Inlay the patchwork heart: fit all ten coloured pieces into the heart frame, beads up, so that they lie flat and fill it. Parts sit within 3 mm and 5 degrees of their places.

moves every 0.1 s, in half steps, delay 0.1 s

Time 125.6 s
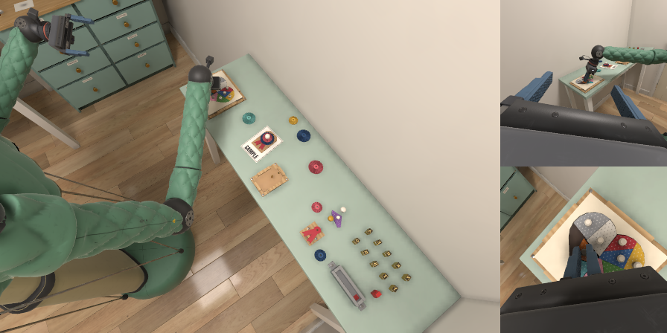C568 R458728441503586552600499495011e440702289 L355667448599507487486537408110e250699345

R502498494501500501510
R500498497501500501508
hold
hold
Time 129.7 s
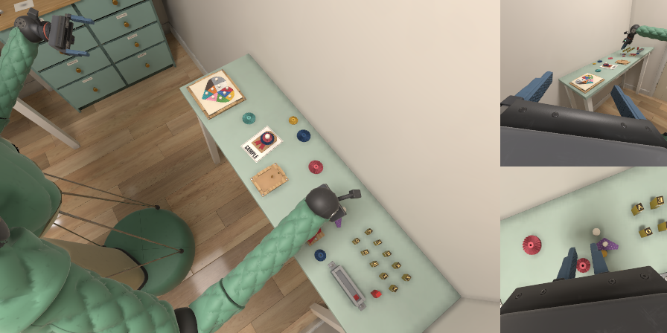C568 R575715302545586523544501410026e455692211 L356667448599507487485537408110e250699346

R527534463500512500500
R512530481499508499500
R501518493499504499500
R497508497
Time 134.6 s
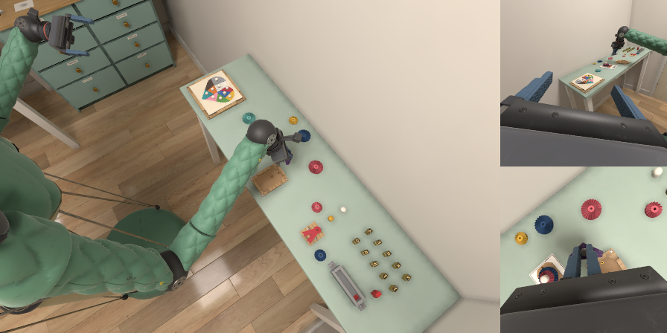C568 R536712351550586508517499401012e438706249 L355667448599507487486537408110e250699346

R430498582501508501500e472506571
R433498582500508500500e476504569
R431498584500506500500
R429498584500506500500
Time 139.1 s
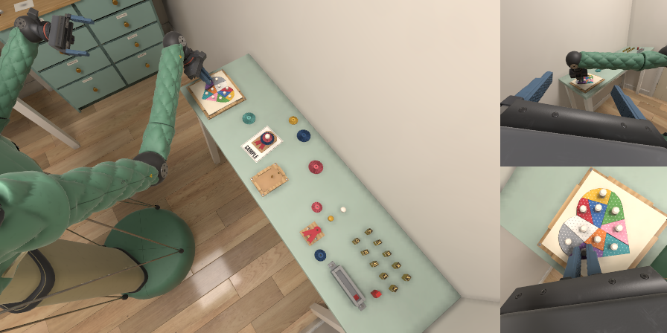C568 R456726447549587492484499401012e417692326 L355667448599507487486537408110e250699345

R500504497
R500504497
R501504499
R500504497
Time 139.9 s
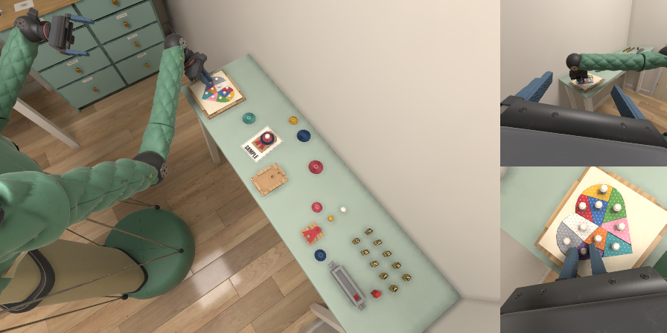C568 R456728447549587491484499401022e417692326 L355667448599507487486537408110e250699345

hold
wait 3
R501478496
R501456496500496500500
R500434497501488501500
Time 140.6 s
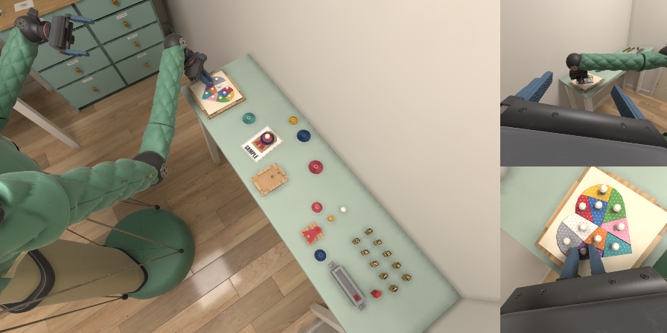C568 R457726447549587492484499401020e417692326 L355667448599507487486537408110e250699345

R499416499501482501513e521494503
R497404495500476503500e527494503
R494400492500474503540e527494503
R486398482500472503535e523496499
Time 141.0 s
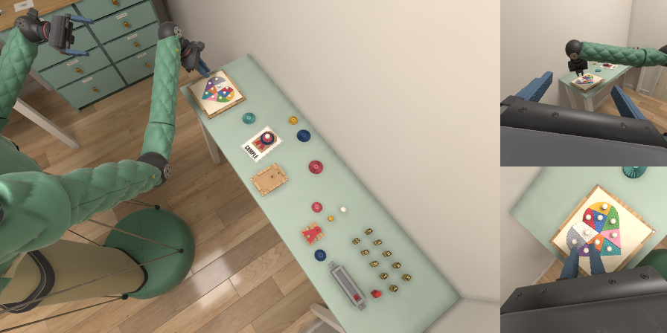C568 R456711446548588498496500400026e420692324 L355667448599507487486537408110e250699345

R480404471499472504540e519500493
R469432457499474504500e510510480
R463462446500478503528e504518466
R464484447499482501500
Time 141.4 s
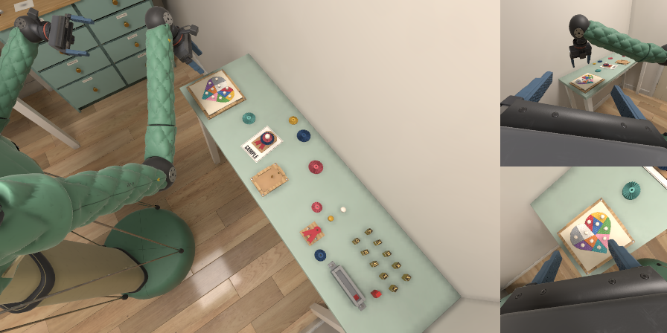C568 R452693441545589508516500401087e424693321 L355667448599507487486537408110e250699345

R469494454499486501500
R478500467499490501500
R486500480499494501500
R494498489
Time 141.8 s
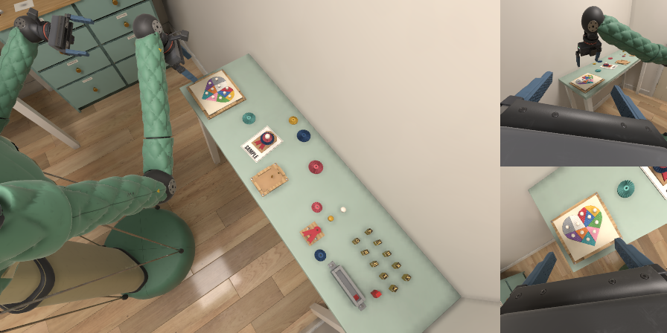C568 R445691432543589512527500404110e424697312 L355667448599507487486537408110e250699345

hold
hold
hold
hold
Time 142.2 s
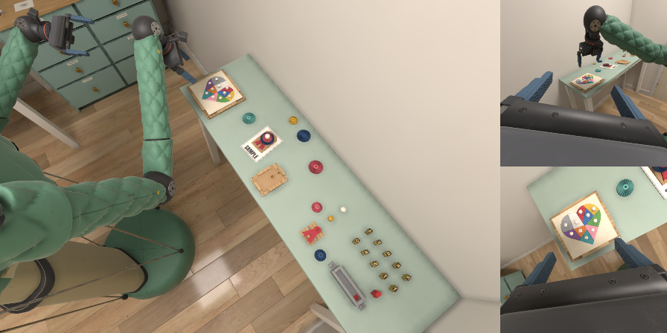C568 R444691431543589512528500404110e424698311 L355667448599507487486537408110e250699345

hold
R500498497
hold
hold
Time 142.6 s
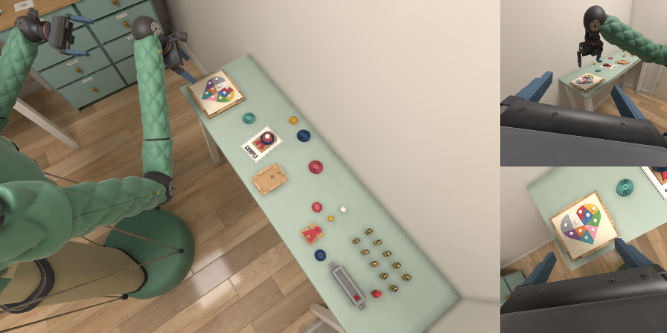C568 R444691431543589512528500404110e424698311 L355667448599507487486537408110e250699345

hold
hold
hold
hold
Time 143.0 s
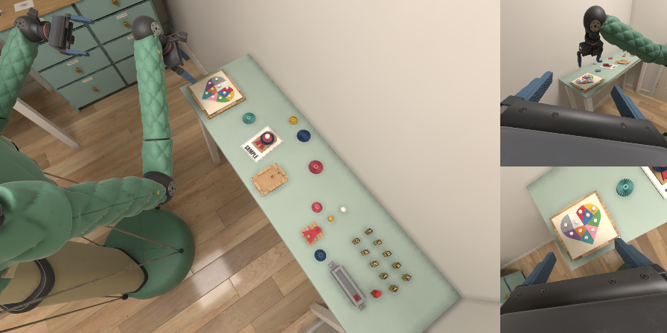C568 R444691431543589512528500404110e424698311 L355667448599507487486537408110e250699345

done
